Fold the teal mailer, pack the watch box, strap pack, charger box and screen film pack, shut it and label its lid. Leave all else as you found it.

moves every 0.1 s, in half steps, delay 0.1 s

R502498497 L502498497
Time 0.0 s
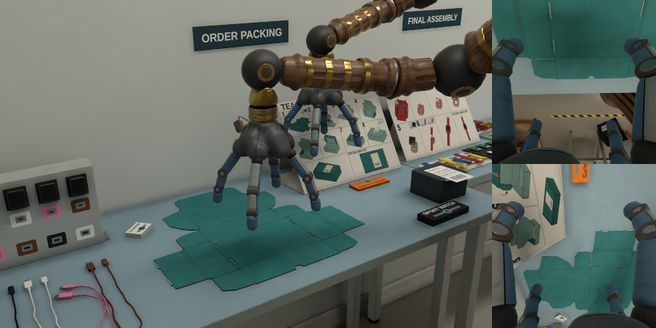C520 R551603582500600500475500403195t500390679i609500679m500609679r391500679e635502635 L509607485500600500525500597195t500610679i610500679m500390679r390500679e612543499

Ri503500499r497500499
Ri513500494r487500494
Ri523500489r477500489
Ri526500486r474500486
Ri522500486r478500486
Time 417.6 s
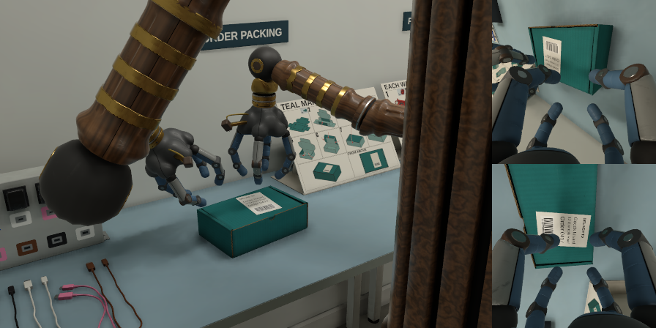C520 R510610540493600505516496599072t500455679i547500679m501547679r456500679e599569483 L470608512547580537497543410071t500546679i544500679m500456679r453500679e452553383

R591464521507498508500i499500500 L462464445480502523500
R597466524507500508500 L463468447482500524500
R604470523507500508500 L480480466490500515500
R602476522507500508500 L495492488
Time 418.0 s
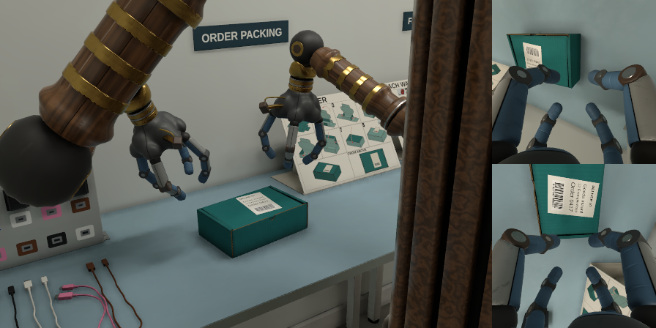C520 R529601545485598509514493599070t500456679i545500679m500545679r455500679e609573472 L461600500532592525491529405069t500545679i544500679m500456679r455500679e443544378

R566486516 L503500499497502501500
R526496507 L502500501
hold
hold
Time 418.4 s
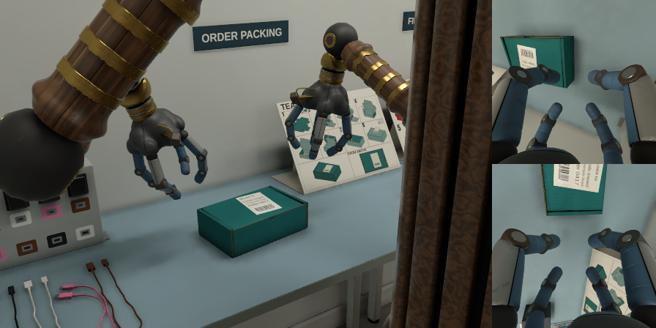C520 R542598548480597512514491599070t500456679i545500679m500545679r455500679e614574465 L460600498530593523489527404069t500545679i544500679m500456679r455500679e442543378

R501500498500500500500
hold
L507498499
R504498500 L507498499
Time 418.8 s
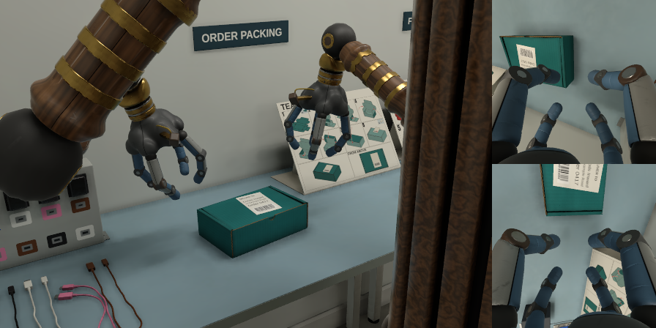C520 R542598548481597512514491599070t500456679i545500679m500545679r455500679e614574465 L460600498530593522489527404069t500545679i544500679m500456679r455500679e441543378

hold
hold
hold
hold
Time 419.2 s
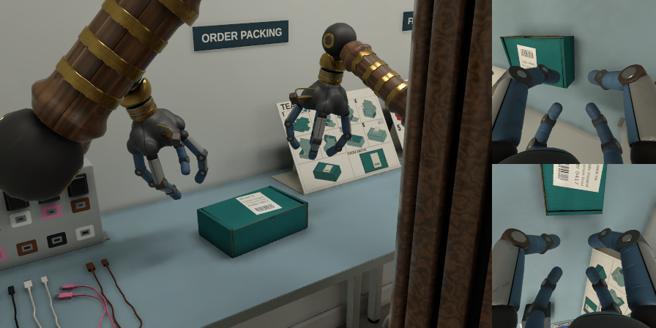C520 R542598548481597512514491599070t500456679i545500679m500545679r455500679e614574465 L461600498530593522489527404069t500545679i544500679m500456679r455500679e442543378

hold
hold
hold
hold
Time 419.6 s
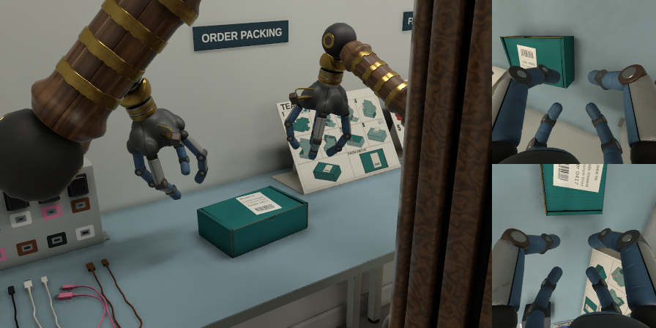C520 R542598548481597512514491599070t500456679i545500679m500545679r455500679e614574465 L461600498530593522489527404069t500545679i544500679m500456679r455500679e442543378

hold
hold
hold
hold
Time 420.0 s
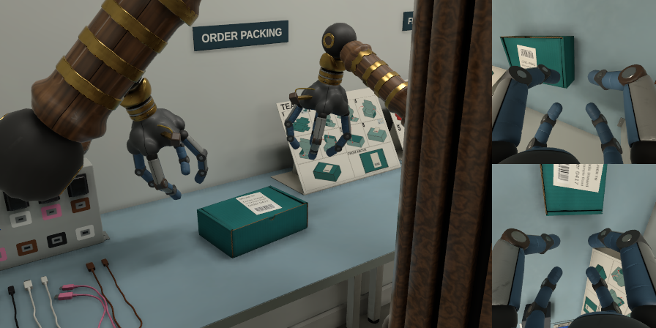C520 R542598548481597512514491599070t500456679i545500679m500545679r455500679e614574465 L461600498530593522489527404069t500545679i544500679m500456679r455500679e442543378

done
